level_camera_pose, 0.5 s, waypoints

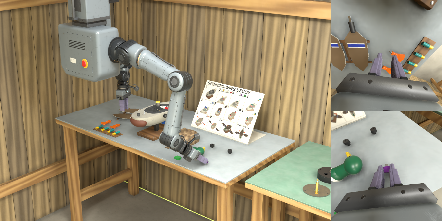R 183 1118 2370, 69 62 38, 49 -1 -87, 19. L -268 1027 2939, 0 100 0, -45 0 -89, 27. Base. Camera 1941, 0 34 94, 100 1 0
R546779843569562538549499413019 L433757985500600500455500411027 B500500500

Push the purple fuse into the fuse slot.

R554770861563571532547497412000
